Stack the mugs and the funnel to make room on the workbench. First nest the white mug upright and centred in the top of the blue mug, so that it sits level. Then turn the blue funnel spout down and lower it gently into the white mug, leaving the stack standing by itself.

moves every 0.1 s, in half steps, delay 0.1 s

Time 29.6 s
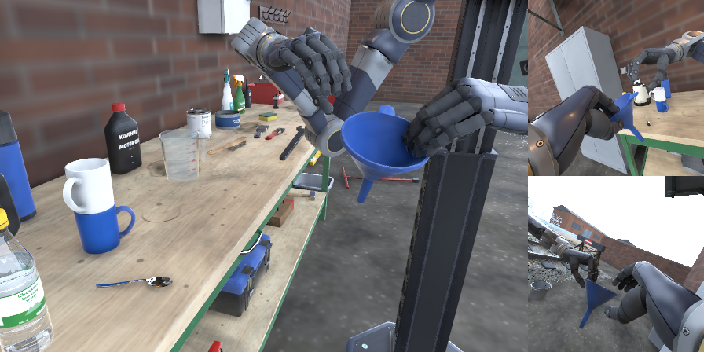C521 R525520381542573447520435427041t515518624i521575625m503575626r487576621l473577609e538554460 L550532363433570525574562526000t516463624i521447626m505448625r487445621l472438610e680503356

R530504492497492524500 L509496496469518494500
R526502493498494520500 L509498496469516494500
R521500496499496516500 L507498495471514492500
R517500497499496514500 L507498497475512493500
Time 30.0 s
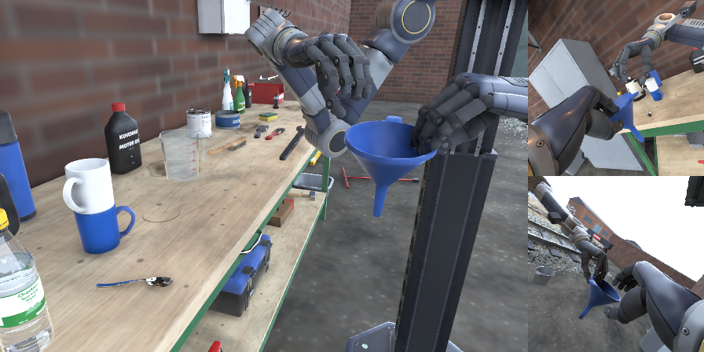C521 R530521379532579448534439429041t515518624i521575625m503575626r487576621l473577609e538554459 L552532361440578515579561502000t516463624i521447626m505448625r487445621l472438610e679493355

R513500498 L506498499480510496500l501502500
R508500500499498504500 L506498499484508497500
L506498499490506498500
R502498502500500500500
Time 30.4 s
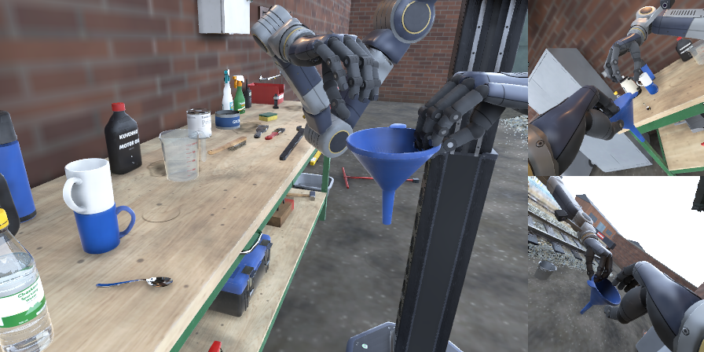C521 R532522379529580448539440430041t515518624i521575625m503575626r487576621l473577609e538554458 L553532360443582508581557487000t516463624i521447626m505448625r487445621l473439610e678488354

R502498502 L504498501498500500500
hold
hold
R505510497501500496500t500506500i500496500m501494500r500496500l500494500
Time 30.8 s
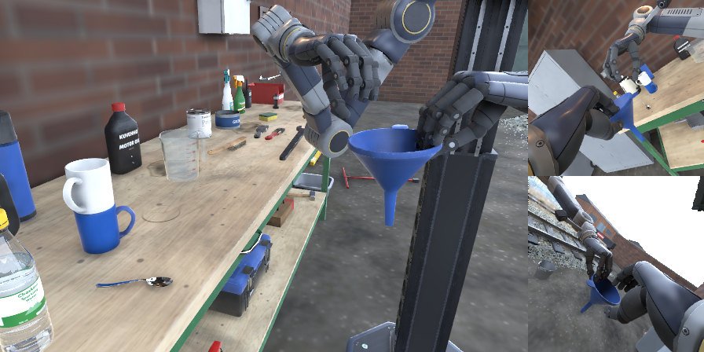C521 R532522379529580448539440430041t515518624i521575625m503575626r487576621l473577609e538554458 L553532360444582507581557486000t516463624i521447626m505448625r487445621l473439610e678487354

R505522493500500490500
R509532485500500488500t500505500i500496500m500495500r500496500l500495500 Lt500491498i499507497l499501499
R512538480500500488500t500501500m500499500r500496500l500498500
R514536478502500492500t500505499i500498500m500498499
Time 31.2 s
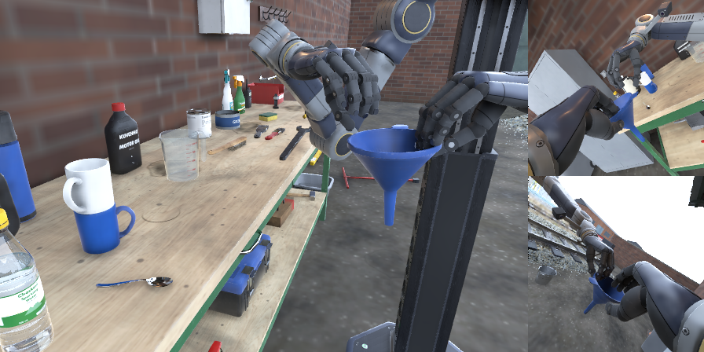C521 R533527376534578448535438430031t515524624i521571625m504569626r487571621l473571609e542556459 L553532360444582507581557486001t515463624i521447626m505448625r487445621l472440609e677487354

R516530481t500502500i500498500m500499500
R515524487t500505499i500498500m500498500
R510516492t500499500m500500501
R507508495m500501500
